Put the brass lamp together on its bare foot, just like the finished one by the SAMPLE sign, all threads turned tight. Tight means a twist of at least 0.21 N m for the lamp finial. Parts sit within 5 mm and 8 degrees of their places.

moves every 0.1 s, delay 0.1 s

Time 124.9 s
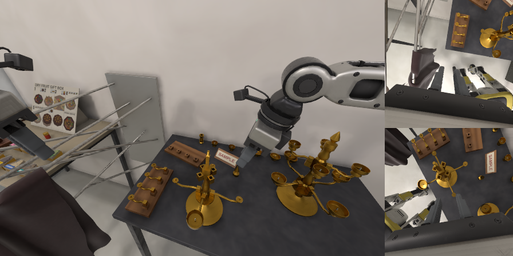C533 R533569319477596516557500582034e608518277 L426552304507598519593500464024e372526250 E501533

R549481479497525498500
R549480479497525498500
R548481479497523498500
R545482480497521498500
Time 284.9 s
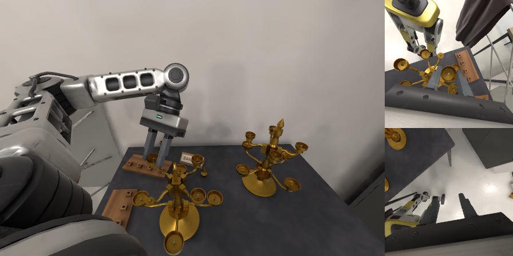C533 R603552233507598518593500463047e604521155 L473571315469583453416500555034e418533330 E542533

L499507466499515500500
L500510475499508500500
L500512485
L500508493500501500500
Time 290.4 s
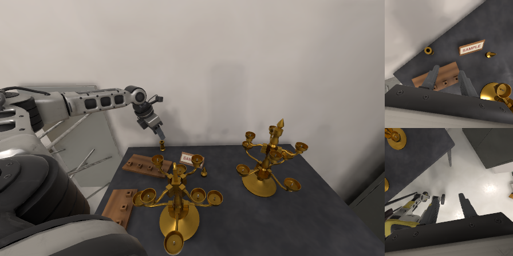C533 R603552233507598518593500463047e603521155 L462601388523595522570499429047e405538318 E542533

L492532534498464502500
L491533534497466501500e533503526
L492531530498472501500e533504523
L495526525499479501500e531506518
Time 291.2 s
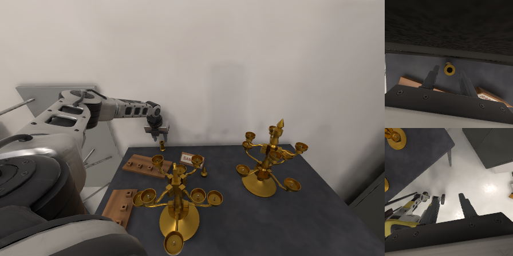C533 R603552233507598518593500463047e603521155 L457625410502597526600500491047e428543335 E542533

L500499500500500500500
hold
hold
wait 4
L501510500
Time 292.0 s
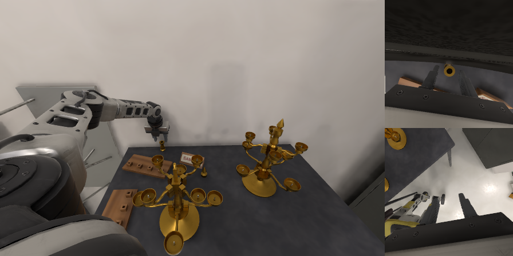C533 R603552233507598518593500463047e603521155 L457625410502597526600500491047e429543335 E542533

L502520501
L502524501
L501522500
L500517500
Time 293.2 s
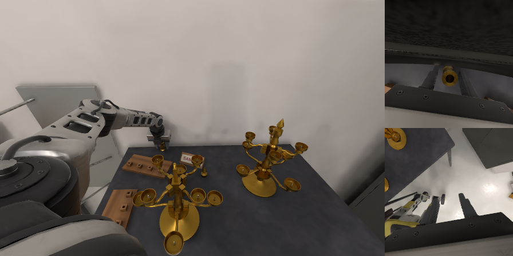C533 R603552233507598518593500463047e603521155 L457638410502597526600500491035e434550337 E542533

hold
L499500500500500500466
hold
hold
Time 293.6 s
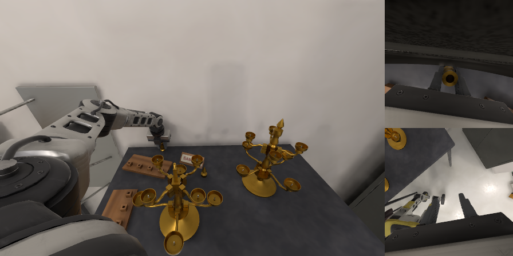C533 R603552233507598518593500463047e603521155 L457638410502597526600500491026e434550336 E542533

hold
L500499500
L500494500
L500487500
L500480500
L501477500
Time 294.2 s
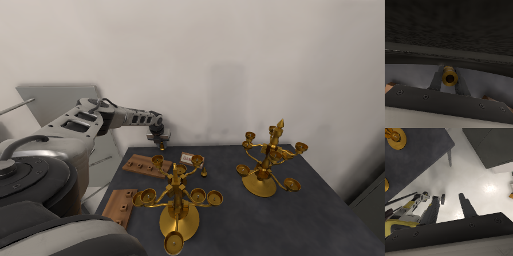C533 R603552233507598518593500463047e603521155 L457635410502597526600500491026e433548336 E542533

L500484500
hold
hold
hold
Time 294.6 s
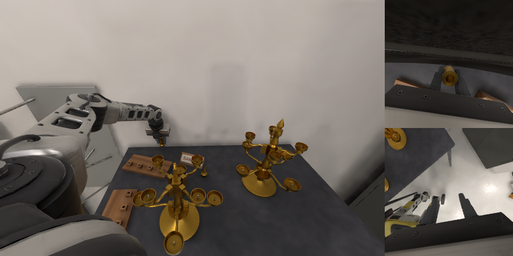C533 R603552233507598518593500463047e603521155 L457629410502597526600500491026e430545335 E542533

hold
L505488489500505500500
L509476477500512500500
L512469467500520500500
L514469462500527500500
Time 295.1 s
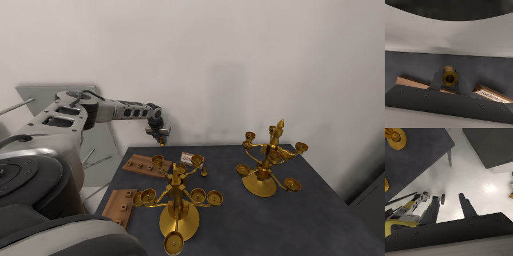C533 R603552233507598518593500463047e603521155 L460622403505596526598500479026e420541331 E542533

L515471461499532500500
L515472461499535500500
L514473462499536500500
L513475464499536500500
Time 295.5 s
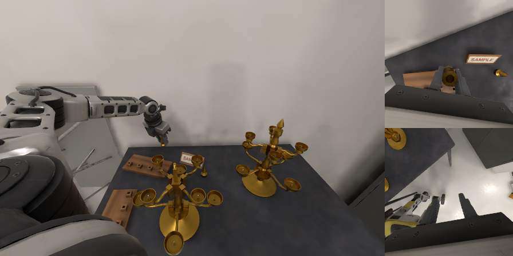C533 R603552233507598518593500463047e603521155 L465611389515597521581500441026e411538324 E542533

L513476465500536500500
L513477466500535500500
L512477466499535500500
L511477467499536500500
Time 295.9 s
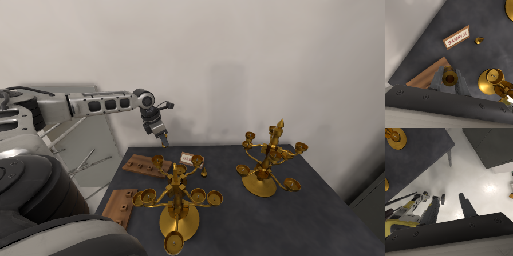C533 R603552233507598518593500463047e604521155 L471599371524597509534501406026e404537318 E542533

L511477467500536500500
L511478467500536500500e499502499
L510478467499536500500e501502501
L510477467499535500500e503500503
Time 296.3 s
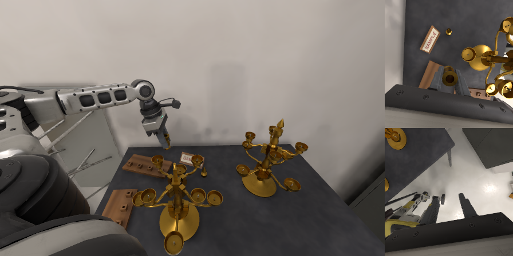C533 R603552233507598518593500463047e604521155 L475590359526597498487501401026e403537317 E542533

L511476465499535500500
L511475464499536500500
L511474463500535500500
L511473461500534500500
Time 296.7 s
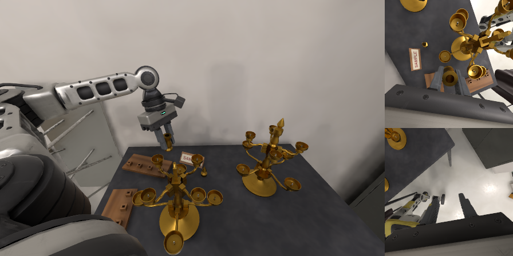C533 R603551233507598518593500463047e603521155 L480579344520597484438500422026e405536319 E542533

L511473461499532500500
Re500501500 L511474462499528500500e514489513
L510479466499522500500
L509484471500515500500
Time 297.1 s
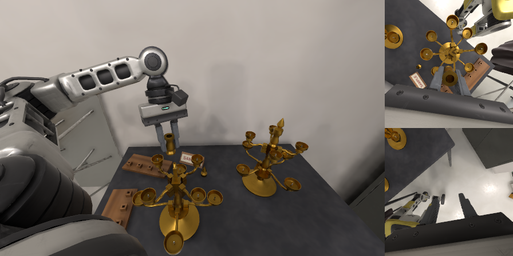C533 R603552233507598518593500463047e604521155 L484568327511597477409500459026e410534324 E542533

L507494477499508500500
L506500484499503500500
L503502492
hold
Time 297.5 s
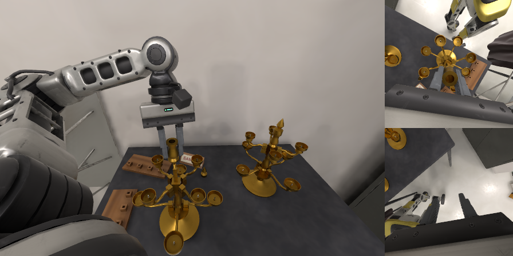C533 R603552233507598518593500463047e604521155 L487565316507597475403500474026e414532327 E542533

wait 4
L500500500
hold
hold
L500502500
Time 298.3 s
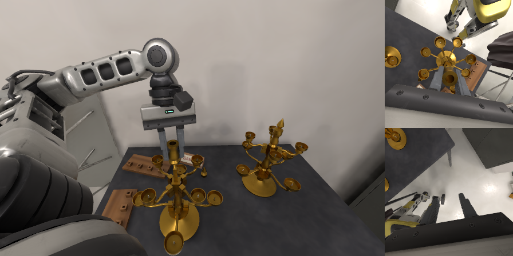C533 R603552233507598518593500463047e604521155 L487565316507597475404500473026e414532327 E542533

L500504499
L500505499501500500500
L500505500
L500505500
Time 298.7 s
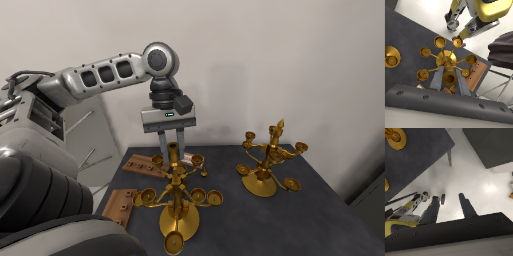C533 R603552233507598518593500463047e604521155 L487567316507597476404500473026e414532326 E542533

L500506500
L500506500
L500505500
L501505500
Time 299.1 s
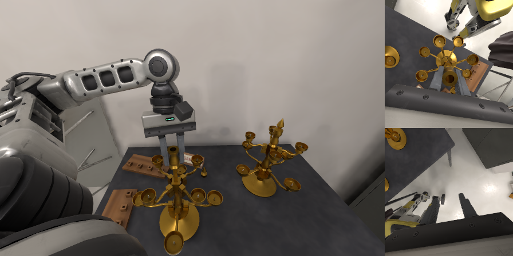C533 R603552233507598518593500463047e604521155 L487570316507597476404500474026e413533326 E542533

L501505500
L500505500
L499505500
L500505500
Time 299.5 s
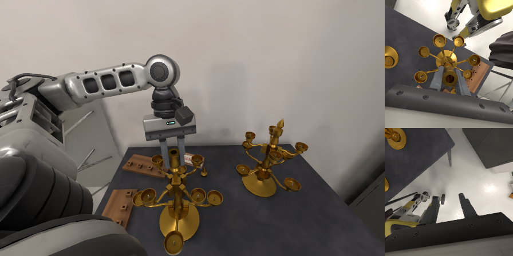C533 R603552233507598518593500463047e604521155 L488572316507597476404500473026e413533326 E542533

L500503500
hold
hold
L500517500
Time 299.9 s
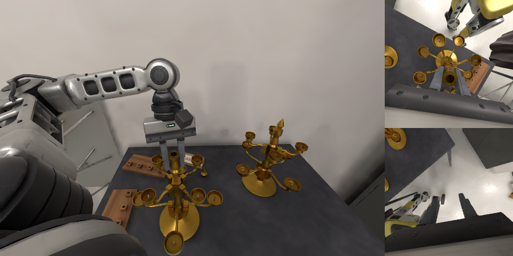C533 R603552233507598518593500463047e604521155 L488573316507597476404500473026e413533326 E542533

L500533500
L500527500
L500511500
L500503500
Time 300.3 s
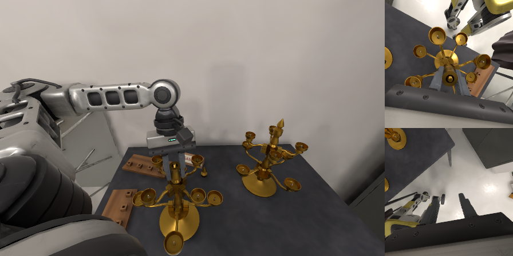C533 R603552233507598518593500463047e604521155 L488584316507597476404500473026e412535325 E542533

L500502500
hold
hold
L500500500500500500512
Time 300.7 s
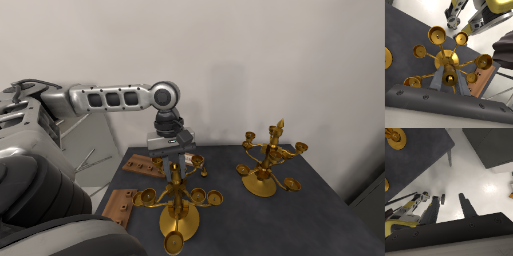C533 R603552233507598518593500463047e604521155 L488584316507597476404500473026e412535325 E542533

hold
hold
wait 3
L499484505
L497469511500498500500
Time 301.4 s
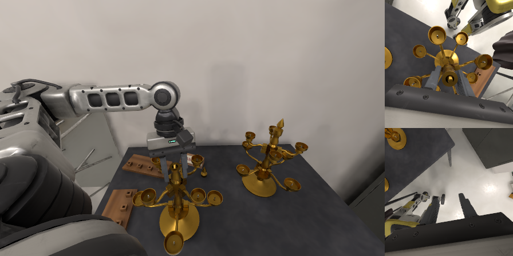C533 R603552233507598518593500463047e604521155 L488584316507597476404500473038e412535325 E542533

L497467516500488500500
L497473517500477500500
L497481517501470500500
L497487517501467501500
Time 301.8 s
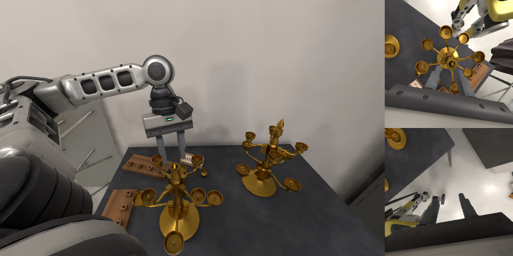C533 R603552233507598518593500463047e604521155 L486570323513597478413500451038e409534323 E542533

L499490516501466501500
L502489514501465501500
L504488511501465501500
L505487508500465501500
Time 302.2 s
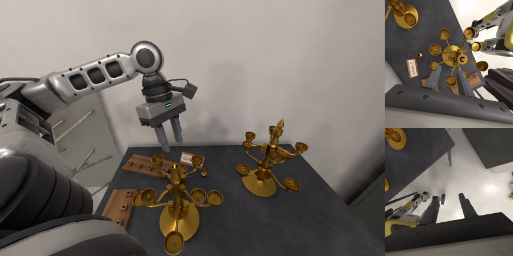C533 R603552233507598518593500463047e604521155 L486566329520597487443500418038e408535322 E542533

L506487506500465501500
L507486505500466501500
L508486504500467501500
L508486503500468501500e511490507
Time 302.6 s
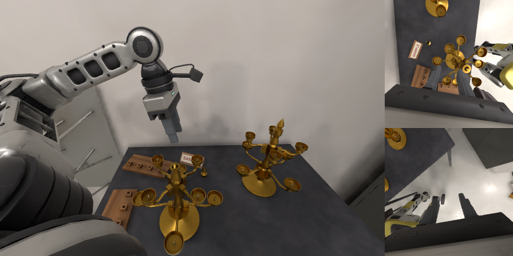C533 R603552233507598518593500463047e604521155 L489559332522598500499500400038e411533325 E542533

L508487502500472501500
L507487501500476500500
L506490501499482500500
L505491501499487500500
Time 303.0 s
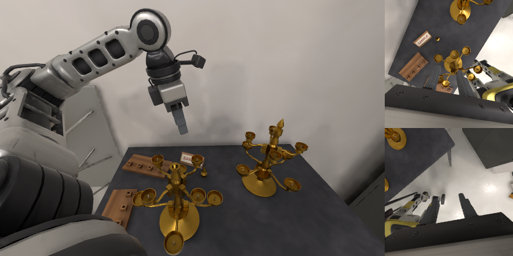C533 R603552233507598518593500463047e604521155 L492554333519598508535501406038e415529327 E542533

L503495500500493500500
hold
L500500500500500500500
hold
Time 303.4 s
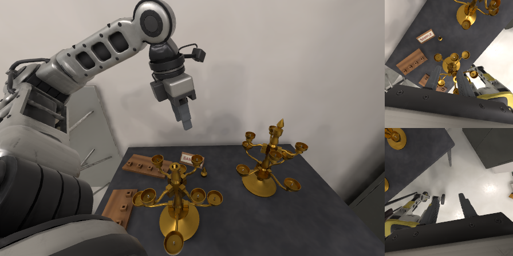C533 R603552233507598518593500463047e604521155 L493552333518598510546500411038e417527328 E542533

B500500501
B500500510
B500500527
B500500545
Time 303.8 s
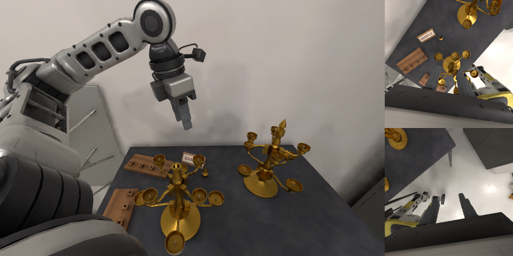C533 R603552233507598519593500463047e603521154 L493552333518598510546500411038e418527329 E542533

R499500502 L499500500500499500500 B500500556
L499500500 B500500559
B500500554
B500500543
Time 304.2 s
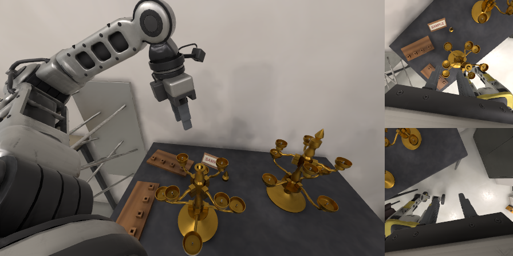C533 R603552234507598518593500463047e602521153 L493552333518598510547500412038e420527330 E542533

B500500527
R501500499
R501500498 L501500500
hold
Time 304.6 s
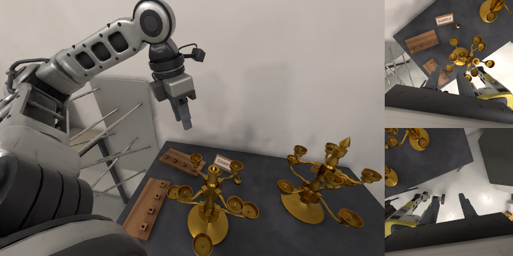C533 R603552233507598518593500463047e604521155 L493552333518598510547500412038e417527328 E542533

hold
L500500500
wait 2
B500500502
B499500508
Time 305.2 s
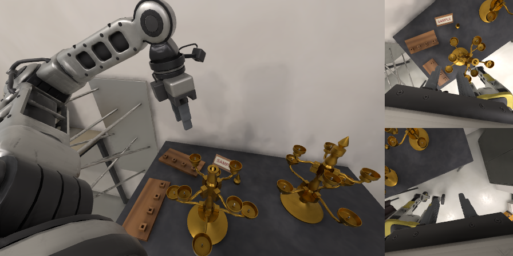C533 R603552233507598518593500463047e604521155 L493552333518598510547500412038e417527329 E542533

B498500518
B498500530
L499500500 B497500541
R500500501 B496500550
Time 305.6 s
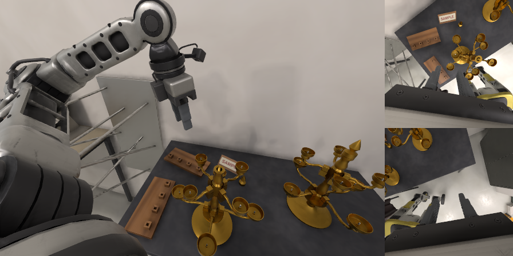C533 R603552233507598518593500463047e604521155 L493552333518598510547500412038e418527329 E542533

L499500500 B495500558
R499500501 L499500500 B494499565
L499500500 B494499570
R500500500 B494500574
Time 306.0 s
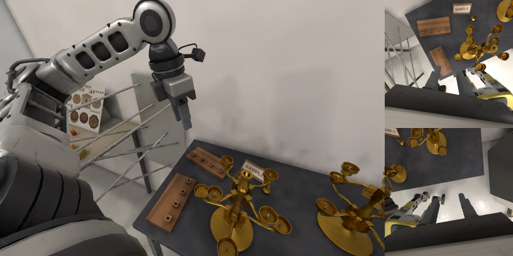C533 R603552233507598518593500463047e604521155 L493552333518598510547500412038e417527328 E542533

B493500577
B493500578
B494499577
L500500500 B494499574
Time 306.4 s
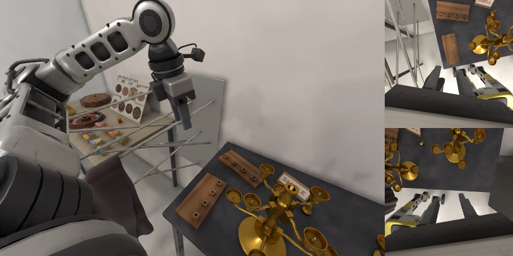C533 R603552233507598518593500463047e604521155 L493552333518598510547500412038e417528328 E542533

B494500570
B494500565
L500500500 B495500558
B496500549
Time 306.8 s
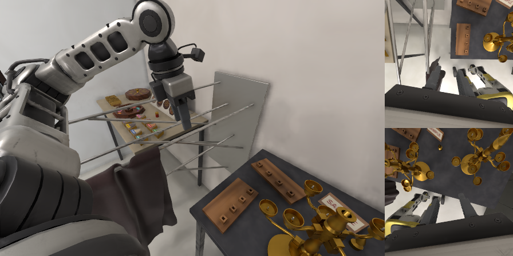C533 R603552233507598518593500463047e604521155 L493552333518598510547500412038e417528328 E542533

B497500539
B498499530
R500500499 L501500500 B498500519
B499500508
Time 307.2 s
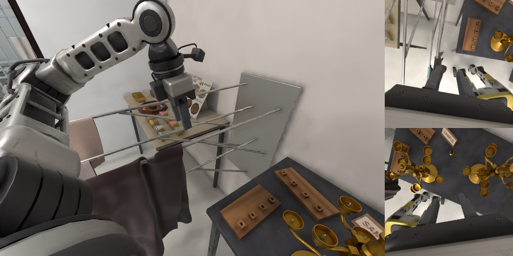C533 R603552233507598518593500463047e604521155 L493552333518598510547500412038e417528328 E542533

R500500499 L501500500
hold
hold
hold
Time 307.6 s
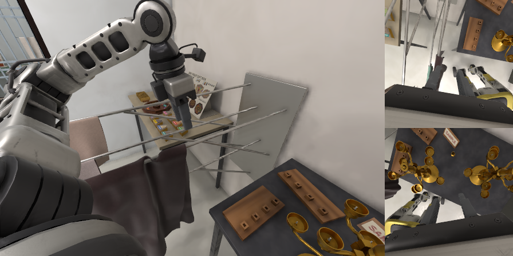C533 R603552233507598518593500463047e604521155 L493552333518598510547500412038e417527329 E542533

E499500
E486500
E460500
E426500
E394500
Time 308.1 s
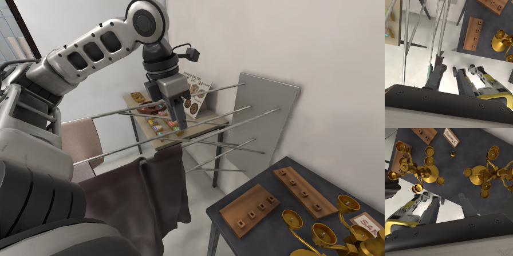C533 R602552243505598519596500471047e610521165 L483552332517598512555500416038e409527321 E537533

E371500
E359500
E359500
E373500
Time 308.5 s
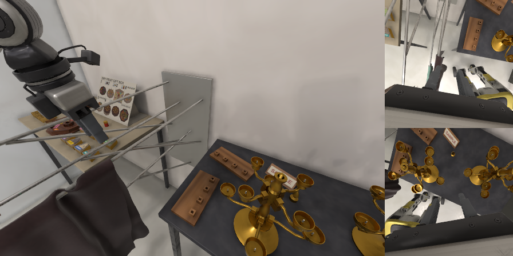C533 R579552295495598519597500526047e627521233 L431552309508598519591500458038e373527260 E505533

E398500
E433500
hold
hold
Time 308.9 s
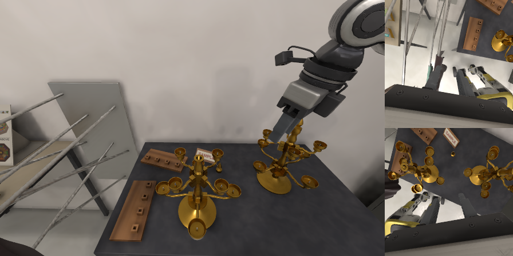C533 R546552322488598515579500562047e614521283 L405552276500598520600500497038e371527208 E482533

hold
hold
hold
hold
R499502502
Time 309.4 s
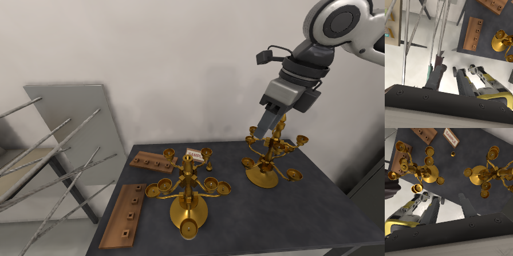C533 R542552324487598515575500566047e612521289 L403552271499598520600500502038e372527202 E479533

R495514510499501499500
R491527519499502499500
R488536526498503499500
R487540529498504498500
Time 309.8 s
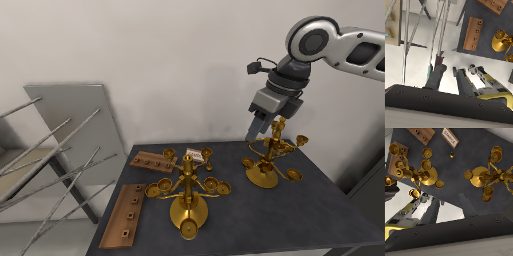C533 R539560330488598514577500564047e610521291 L403552271499598520600500502038e372527202 E479533

R486542529498504498500
R486542529498505498500e477493523
R486542530497505498500e473494525
R486541530497505498500e473504526
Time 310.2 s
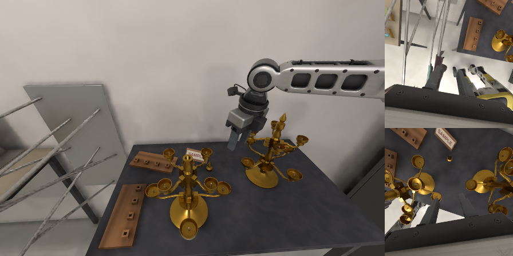C533 R533578342493599510581500559047e601518301 L403552271499598520600500502038e372527202 E479533

R486542530497505498500e471512527
R486542529497506498500
R486542529497505498500
R486541529498505498500
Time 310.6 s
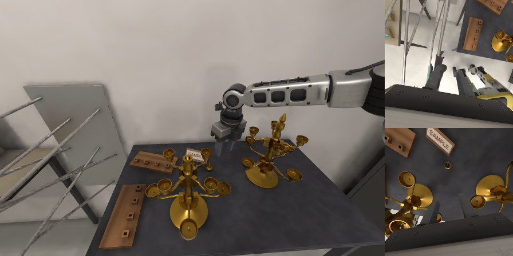C533 R527597355497600505585500552047e588522312 L403552271499598520600500502038e372527202 E479533

R486540529498505499500
R487538527498504499500
R489534523498503499500
R490530519e471519509
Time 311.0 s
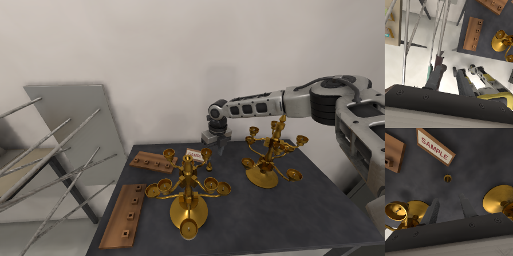C533 R521614367500600500589500546047e572531321 L403552271499598520600500502038e372527201 E479533

R493524514500501500500
R496518509
R498510505
hold
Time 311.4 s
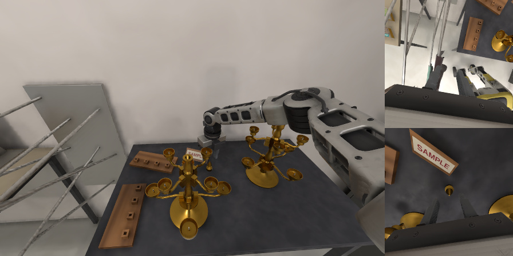C533 R519624372500600499589500545047e563538324 L403551271499598520600500502038e372527202 E479533

hold
hold
hold
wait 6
R500509501500501500500
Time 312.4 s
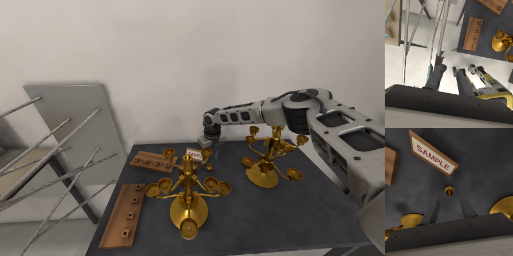C533 R519624373500600500589500545047e562538324 L403551271499598520600500502038e372527202 E479533

R501518501
R501524500
R500525501
R499523500
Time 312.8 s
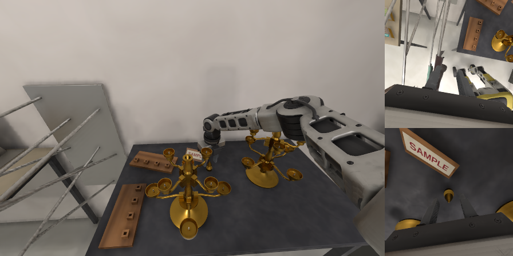C533 R519632373500600500590500544047e560542324 L403551271499598520600500502038e372527202 E479533

R499519500
R501513500
R500508500
R499504500
